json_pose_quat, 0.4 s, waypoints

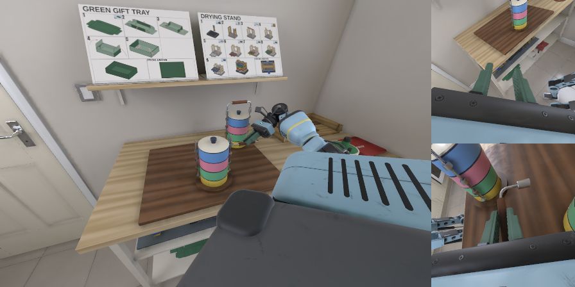R 357 -638 130, 43 71 -55, 76 -62 -21, 15. L 395 200 359, 22 -85 -49, -92 -1 -39, 36. Base. Head -56 32. Camera 150 -74 485, 48 -70 -53, -82 -57 0
{"right": {"position": [0.357, -0.638, 0.130], "rotation": [0.283, -0.814, -0.334, -0.382], "gripper": 0.015}, "left": {"position": [0.395, 0.200, 0.359], "rotation": [0.211, 0.543, -0.669, 0.461], "gripper": 0.036}, "base": [0.000, 0.000, 0.000], "head": [-0.970, 0.562]}

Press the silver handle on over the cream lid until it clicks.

{"right": {"position": [0.372, -0.597, 0.232], "rotation": [0.445, -0.820, -0.221, -0.283], "gripper": 0.000}, "head": [-0.968, 0.563]}
